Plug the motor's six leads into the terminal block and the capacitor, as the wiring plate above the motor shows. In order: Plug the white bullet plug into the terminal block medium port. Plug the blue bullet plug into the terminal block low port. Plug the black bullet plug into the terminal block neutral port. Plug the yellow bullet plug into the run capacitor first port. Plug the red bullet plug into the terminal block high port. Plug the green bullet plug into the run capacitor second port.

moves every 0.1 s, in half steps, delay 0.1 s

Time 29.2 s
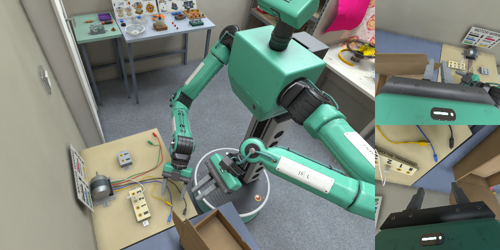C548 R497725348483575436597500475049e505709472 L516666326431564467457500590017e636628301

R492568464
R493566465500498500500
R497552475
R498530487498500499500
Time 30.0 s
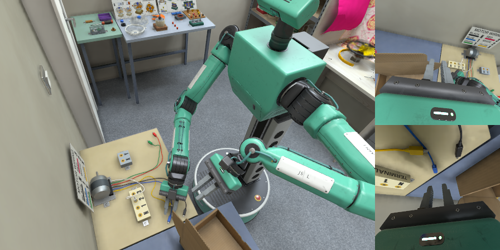C548 R495743338485575436597499477022e510709466 L515666326431564467457500590017e636628301

R501510503
R501524503
R502538504500498500500
R502544504
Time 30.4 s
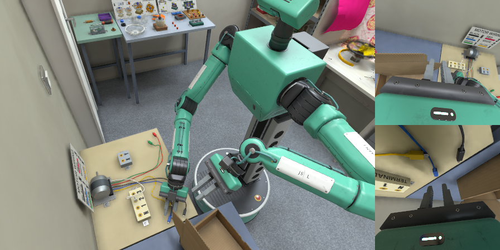C548 R495747338485575436597499477022e510710467 L516666326431564467457500590017e636628301

R501542503
R501530503
R501520503
R501514503
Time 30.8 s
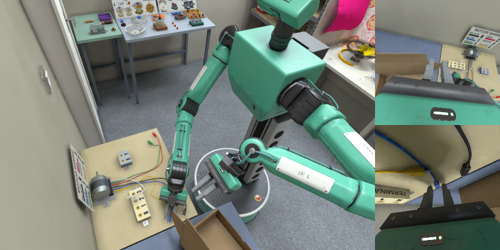C548 R495755338486575436597499477022e513712467 L515666325431564467456500590017e636628301

R501506503
hold
hold
R501498503500500500478
R501496503
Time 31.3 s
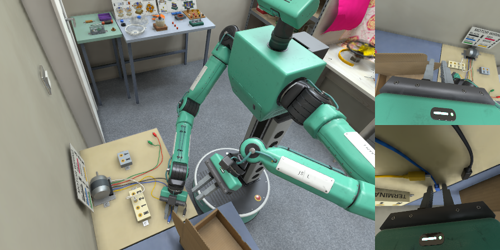C548 R495756339485575436597500477014e513712467 L516666326431564467457500590017e636628301

hold
hold
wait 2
R501484503
R501470506
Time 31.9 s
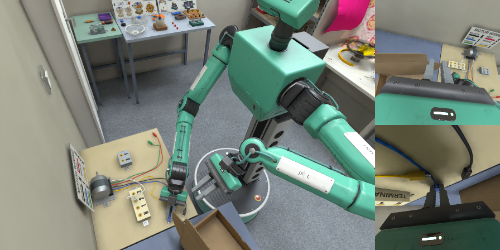C548 R495756339486575436597499477010e513712467 L516666326431564467457500590017e636628301

R502458513503494507500e476484504
R501452517509486512500
R501458517513478517500
R501470514514474523500
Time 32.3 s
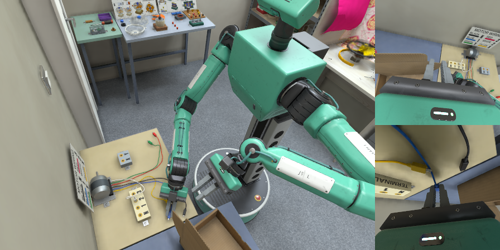C548 R496747341485577438599507485010e507708468 L515666326431564467457500590017e636628301

R501480514514474523500
R499482516514474523500
R499480516514474523500
R499482516516474524500
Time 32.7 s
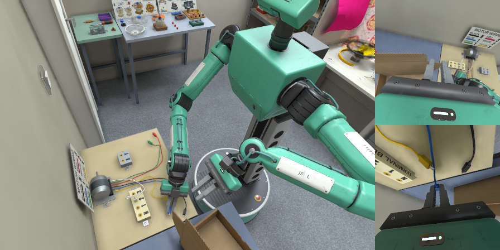C548 R495744343483580442597523503010e503704468 L515666325431564467457500590017e636628301

R497484517516474524500
R497486517514472523500
R498488518514472523500
R498488518514474523500
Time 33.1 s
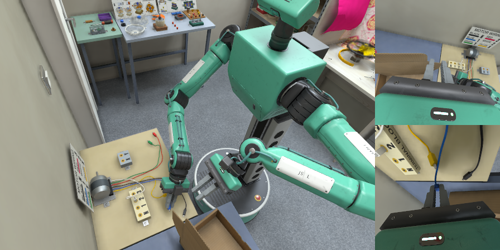C548 R495741346480583448589538526010e497699468 L516666326431564467457500590017e636628301

R498488518516474524500
R496490518514474523500
R494492517513474525500
R496492518514474523500
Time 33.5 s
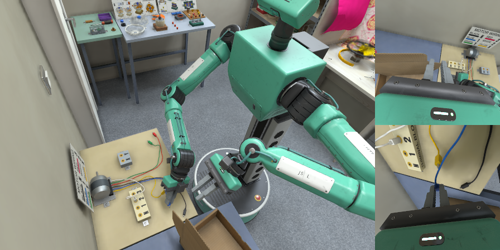C548 R494739350474584453571550549010e492692468 L516666325431564467457500590017e636628301

R496492518516474524500
R494494517516474524500
R493494515514474523500
R493494515514474523500
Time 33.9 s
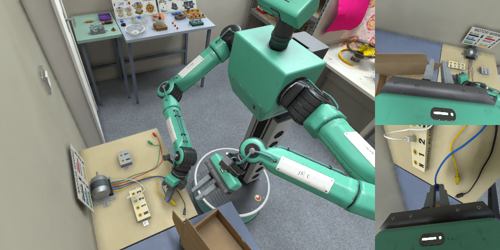C548 R493738353467584457550554568010e488687468 L515666326431564467457500590017e636628301

R492494516514474523500e483470497
R492496516514474523500
R491498515514474523500
R489498514516474524500
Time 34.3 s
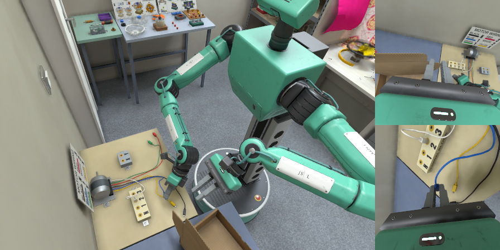C548 R491737356461582458525553581010e485681468 L515666326431564467457500590017e636628301

R488498512516474524500
R489498510514474523500
R489498510513472525500
R486498510513474525500
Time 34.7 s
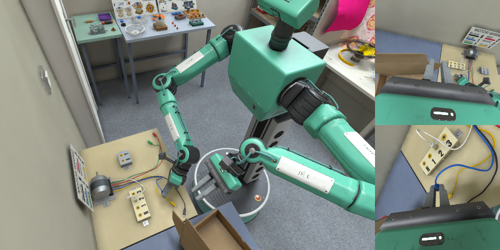C548 R489738358456580459502547588010e483677467 L515666326431564467457500590017e636628301

R485498509514474523500
R482500506514474523500
R481500505514474523500
R481500505516474524500
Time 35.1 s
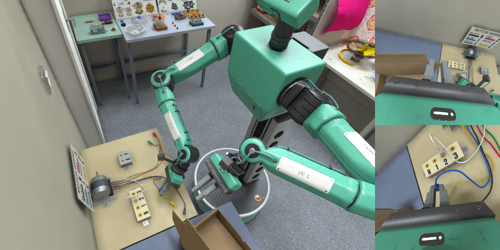C548 R485738360449575457473533590010e481671467 L515666326431564467457500590017e636628301

R480500502516474524500
R479502499514474523500
R477500500513474525500
R473502498514474523500
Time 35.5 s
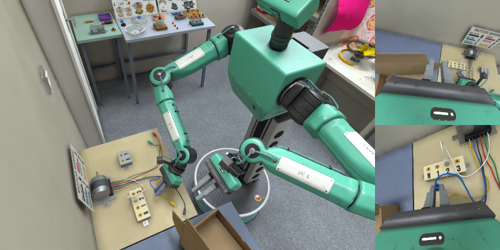C548 R481739359445571456454518587010e480667466 L516666326431564467457500590017e636628301

R465504492513476520500e499478490
R460504489510480518500e502482485
R462504489505488510500
R472504492
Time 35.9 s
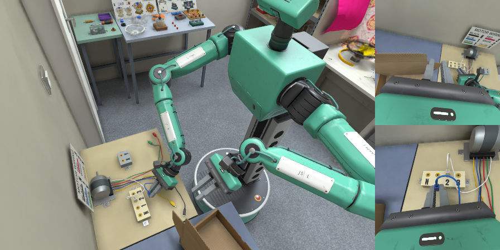C548 R473740357442566452437502578010e480663464 L515666326431564467456500590017e636628301

R486502496
hold
hold
hold
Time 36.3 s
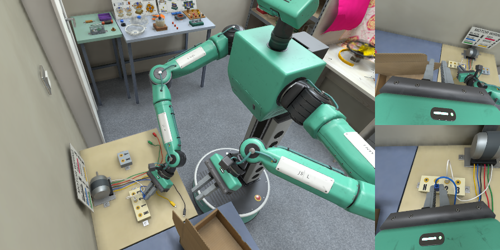C548 R469741356443566452436500577010e480663464 L516666326431564467457500590017e636628301

hold
R493498496
R485498486
R474500477
R470504472
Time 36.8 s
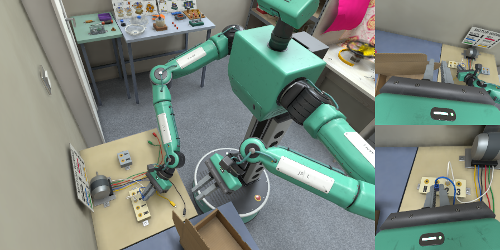C548 R467741354443566452436500577010e481663462 L515666326431564467457500590017e636628301

R476512478
R483520485
R491520495
R500514500
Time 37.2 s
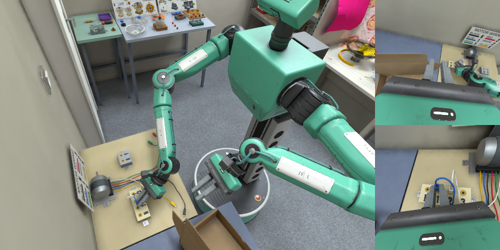C548 R462744349443566452436500577010e484666458 L516666325431564467456500590017e636628301

R501508503
R501508503
R501510503
R502512504
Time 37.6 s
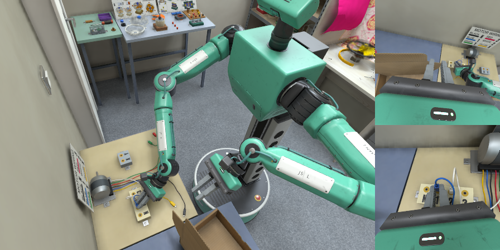C548 R462747348443566451436500577010e485668458 L516666326431564467457500590017e636628301

R502518504501500498500
R501520503502500497500
R501522503503500495500
R502522504503500495500
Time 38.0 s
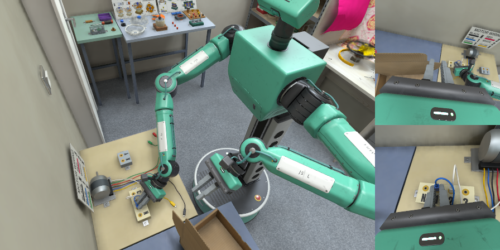C548 R462749348442566452436500577010e486669457 L516666326431564467457500590017e636628301

R502524504
hold
hold
hold
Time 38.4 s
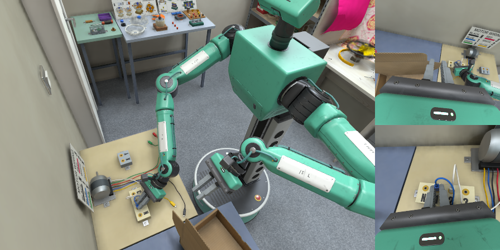C548 R462749348442565451436500577010e487670457 L516666326431564467457500590017e636628301

R501514503503500495500
R501504503502500497500
R501498503501500498500
R501494503500500500500
hold
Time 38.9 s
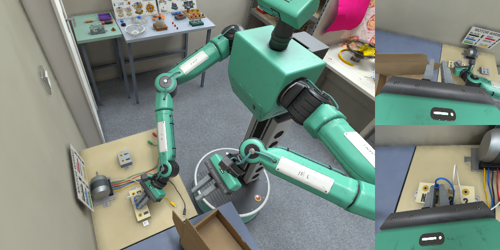C548 R462749348442566452436500577010e486669457 L515666325431564467457500590017e636628301

hold
hold
hold
R501494503499500502510
